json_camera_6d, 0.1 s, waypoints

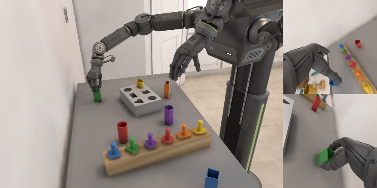R -227 -31 1198, 4 88 47, -25 47 -85, 44, tips 13 11 104, 20 67 105, 5 67 105, -9 34 55, -18 33 50. L 135 -67 701, 4 88 48, 89 -24 38, 81, tips 13 10 103, 18 -89 104, 3 -90 105, -11 -90 102, -24 -88 86. Base. Camera 610, -4 -88 -47
{"right": {"position": [-0.227, -0.031, 1.198], "rotation": [0.968, 0.080, -0.239, -0.248, 0.470, -0.847], "gripper": 0.044, "thumb": [0.013, 0.011, 0.104], "index": [0.020, 0.067, 0.105], "middle": [0.005, 0.067, 0.105], "ring": [-0.009, 0.034, 0.055], "little": [-0.018, 0.033, 0.050]}, "left": {"position": [0.135, -0.067, 0.701], "rotation": [-0.447, -0.410, 0.795, 0.894, -0.244, 0.377], "gripper": 0.081, "thumb": [0.013, 0.010, 0.103], "index": [0.018, -0.089, 0.104], "middle": [0.003, -0.090, 0.105], "ring": [-0.011, -0.090, 0.102], "little": [-0.024, -0.088, 0.086]}, "base": [0.000, 0.000, 0.000]}

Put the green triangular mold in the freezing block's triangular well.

{"right": {"position": [-0.226, -0.028, 1.200], "rotation": [0.969, 0.084, -0.233, -0.245, 0.469, -0.849], "gripper": 0.035, "thumb": [0.013, 0.015, 0.104], "index": [0.020, 0.062, 0.105], "middle": [0.005, 0.062, 0.105], "ring": [-0.009, 0.034, 0.056], "little": [-0.018, 0.033, 0.050]}, "left": {"position": [0.135, -0.068, 0.701], "rotation": [-0.447, -0.410, 0.795, 0.894, -0.243, 0.377], "gripper": 0.081, "thumb": [0.013, 0.010, 0.103], "index": [0.018, -0.089, 0.104], "middle": [0.003, -0.090, 0.105], "ring": [-0.011, -0.090, 0.102], "little": [-0.024, -0.088, 0.086]}, "base": [0.000, -0.001, 0.001]}
